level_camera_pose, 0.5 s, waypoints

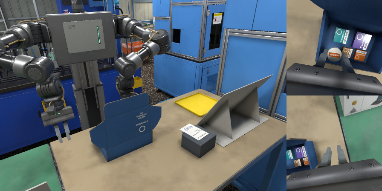R -336 470 614, 16 95 -27, -86 0 -52, 19. L -84 540 836, 9 99 -14, -85 0 -52, 40. Base. Camera 633, -2 43 90, 100 4 0
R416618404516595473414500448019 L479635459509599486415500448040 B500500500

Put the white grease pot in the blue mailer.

L479652460509598485415500448029
